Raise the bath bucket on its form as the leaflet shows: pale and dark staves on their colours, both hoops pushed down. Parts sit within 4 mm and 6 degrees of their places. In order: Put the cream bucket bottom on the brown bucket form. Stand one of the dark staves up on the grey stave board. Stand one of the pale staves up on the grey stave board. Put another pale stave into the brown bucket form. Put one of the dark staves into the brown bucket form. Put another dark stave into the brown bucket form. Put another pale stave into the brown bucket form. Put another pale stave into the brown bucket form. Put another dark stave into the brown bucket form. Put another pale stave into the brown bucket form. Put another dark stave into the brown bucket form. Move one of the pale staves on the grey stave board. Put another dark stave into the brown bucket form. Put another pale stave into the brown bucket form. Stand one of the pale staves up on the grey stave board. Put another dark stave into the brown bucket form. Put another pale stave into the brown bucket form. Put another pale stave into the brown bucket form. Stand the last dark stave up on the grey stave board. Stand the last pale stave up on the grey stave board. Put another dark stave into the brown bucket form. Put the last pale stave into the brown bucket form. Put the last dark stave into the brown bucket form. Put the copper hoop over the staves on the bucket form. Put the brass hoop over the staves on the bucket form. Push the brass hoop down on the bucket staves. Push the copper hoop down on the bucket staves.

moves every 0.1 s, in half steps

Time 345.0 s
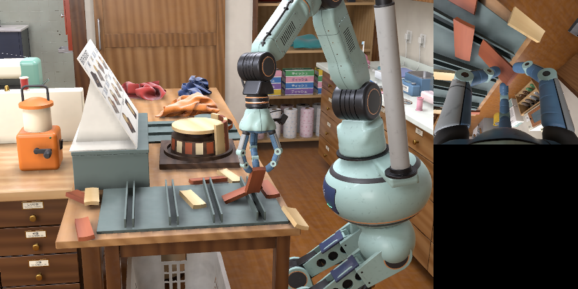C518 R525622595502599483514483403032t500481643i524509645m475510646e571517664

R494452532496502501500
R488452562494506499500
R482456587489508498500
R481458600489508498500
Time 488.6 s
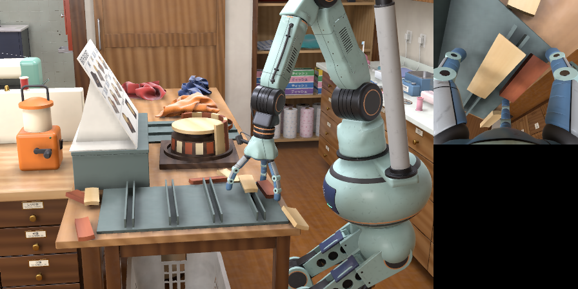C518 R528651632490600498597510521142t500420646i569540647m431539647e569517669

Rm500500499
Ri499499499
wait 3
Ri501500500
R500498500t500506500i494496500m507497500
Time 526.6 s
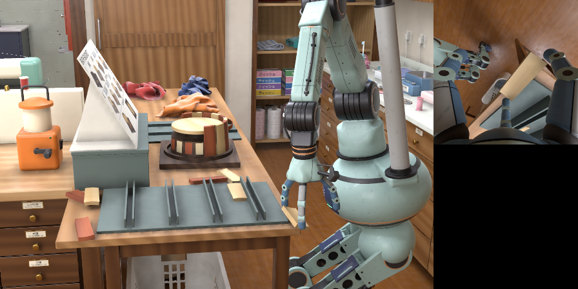C518 R557651590510599502402510480138t500423647i567538646m433539646e571525645

R500506500
R500506500
R500506500
R500506500
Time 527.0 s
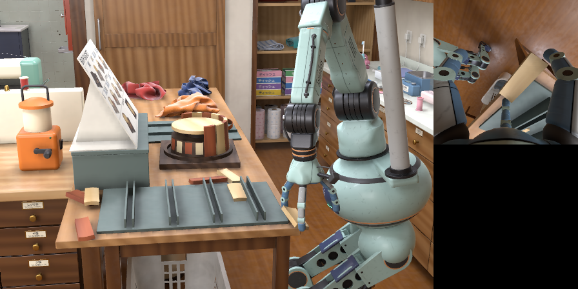C518 R557652590510599502402510480138t500423647i567538646m433539646e571526645

R500506500
R500506500
R500504500
R500500500
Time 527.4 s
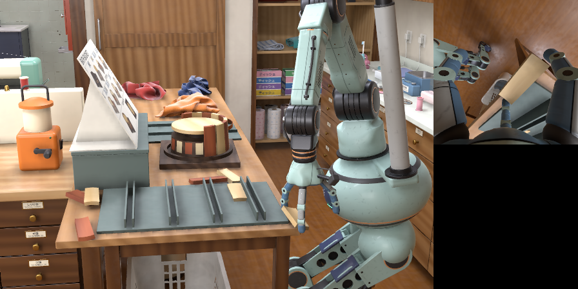C518 R557653590510599502402510480139t500423647i567538646m433539646e570526644

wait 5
Rm500500501
R500498500t500506500i494497500m506497500
Rt500512500i489494500m511494500
Rt500511500m510494500
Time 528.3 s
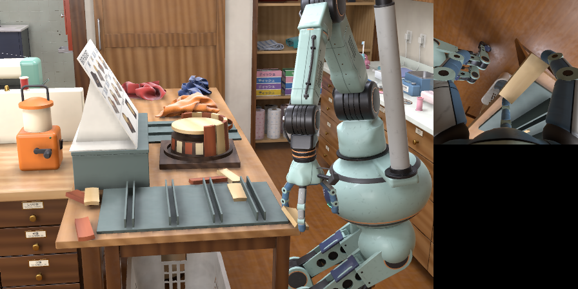C518 R557653590510599502402510480127t500429647i562535647m438536647e570526644

Rt500499500i497499501m501499501
Rt500499502i493497503m506498503
Rt500504502i487494504m512495504
Rm513494503
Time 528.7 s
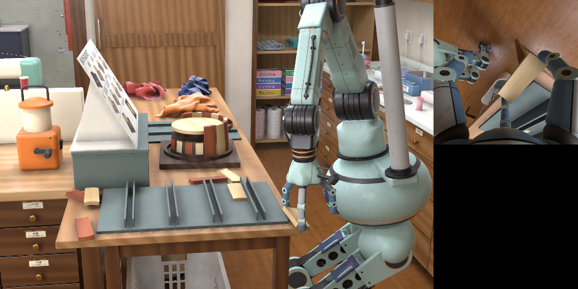C518 R557653590510599502402510480122t500432648i560532648m438534647e570526644

Rt500508500i485494501m516493502
hold
hold
hold
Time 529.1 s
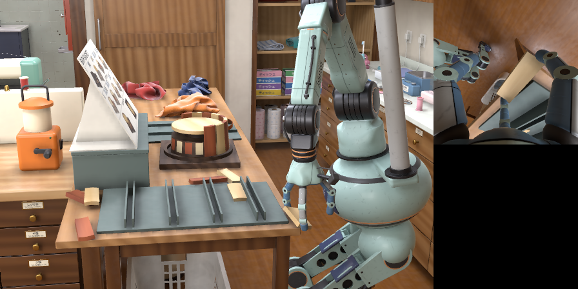C518 R557653590510599502402510480114t500440648i559529648m438531648e570526644

hold
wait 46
R500494502
R496486503
R489472508
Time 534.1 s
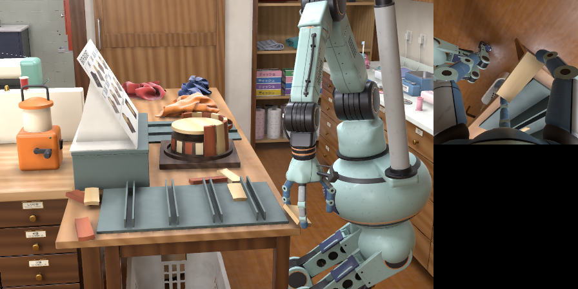C518 R557651590510599502403510480114t500441648i559529648m438531648e571525645

R482462514
R470460524
R457466531
R448472537500496498500
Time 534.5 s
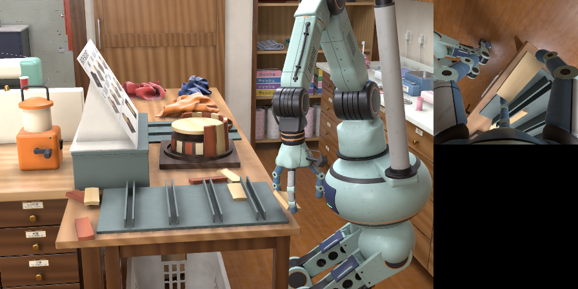C518 R550643596510599501403510480114t500441648i559529648m438531648e571522652

R442476536499486496500
R436476529499466494500
R434474517496450491500
R433474511495440487500
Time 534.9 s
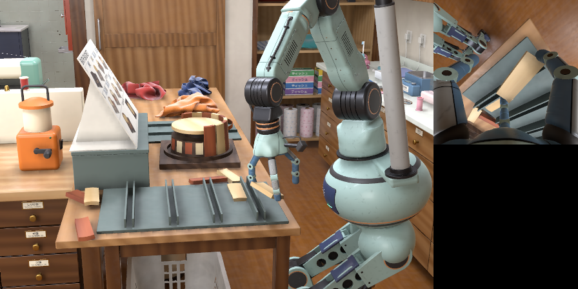C518 R536637601516599502413515453114t500440648i559529648m438530648e567522656

R432478509497436486500
R431488510499434486500
R429496510501436485500
R427500510501436485500
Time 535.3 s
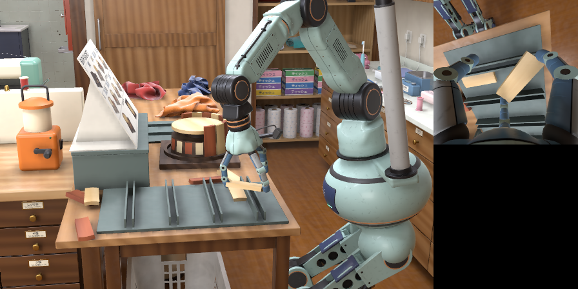C518 R521634604525596511447523418114t500440648i559529648m438530648e558529652

R427502510503436485500
R427502510507434484500
R426504508508434486500
R430510508508436488500
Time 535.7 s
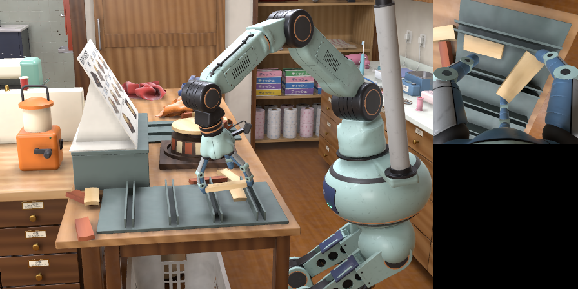C518 R505635606527592527494529405114t500440648i559529648m438530648e548542645

R432516509510436490500
R436520508513436491500
R440522508513440493500
R458522504509456496500
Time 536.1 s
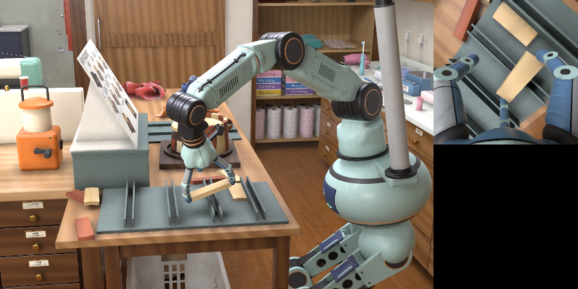C518 R491639609518588544538535414114t500440648i559529648m438530648e542555638

R474520503506474499500
R488516500504488501500
R496510499
hold
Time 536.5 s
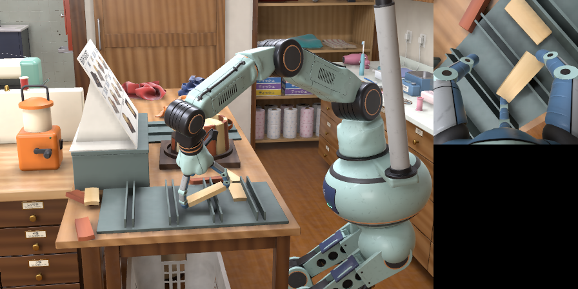C518 R489642609514587548545537419114t500440648i559529648m438530648e541560635

R502502500
hold
hold
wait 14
R500504500
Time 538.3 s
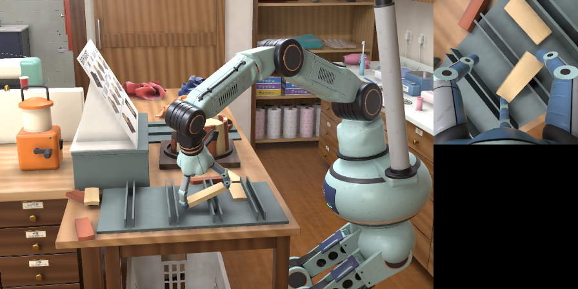C518 R489642609514587548545538419114t500440648i559529648m438530648e541560635

R500506498
R500508498
R500508500
R500508500
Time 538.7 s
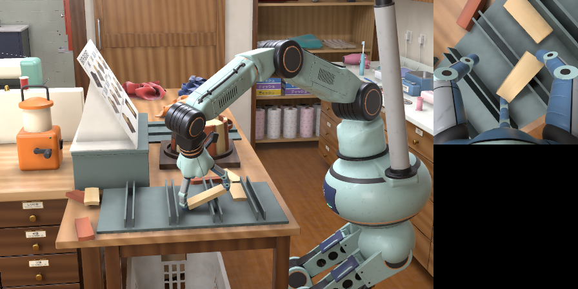C518 R489644609514587548545538419114t500440648i559529648m438530648e541560635

R500508500
R500500500
hold
hold
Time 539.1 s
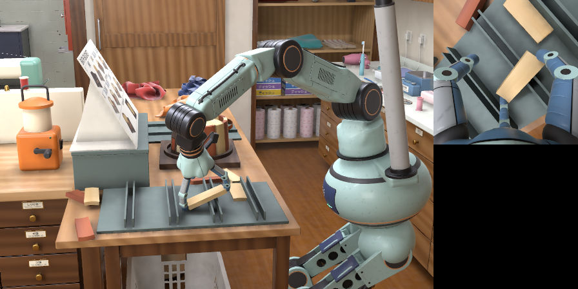C518 R489644609514587547545537419114t500440648i560529647m439530648e541560635

hold
hold
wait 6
Ri486496501m514496501
Rt500498500i489497501m512497501
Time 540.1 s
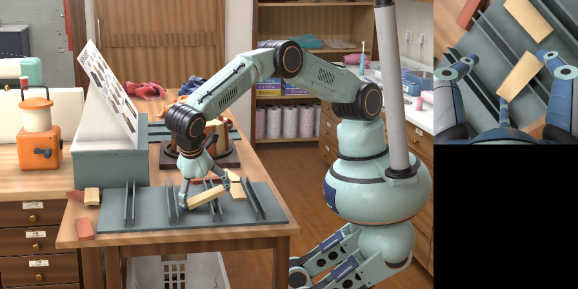C518 R489644609514587548545538419113t500440648i560528647m439529647e541560635

Rt500491500i497502501m504502501
Rt500484499i506507500m495507500
Rt500485498i508508499m493508499
Rt500490498i507509498m493509498
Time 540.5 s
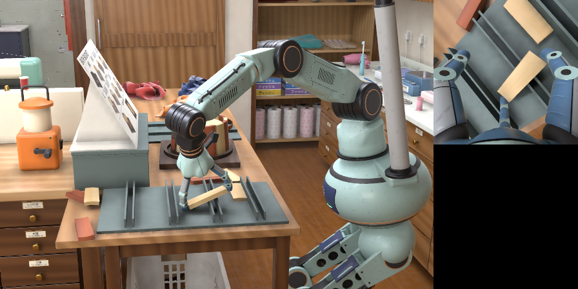C518 R489643609514587548544538419131t500424647i566535647m437532648e541560635

Ri503506499m492510497
Rt500499500i500503500m492511497
Rm492512496
Rm491512496
Rm491512496
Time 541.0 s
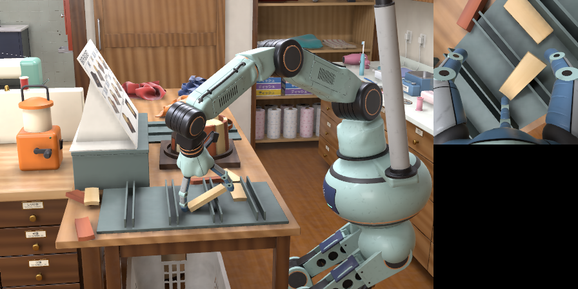C518 R489643609513587547544538418137t500422647i568539647m436535648e541560635

R502504498500498498500m491512496
Rm490512495
hold
Rm491511495
R500504498m491511494
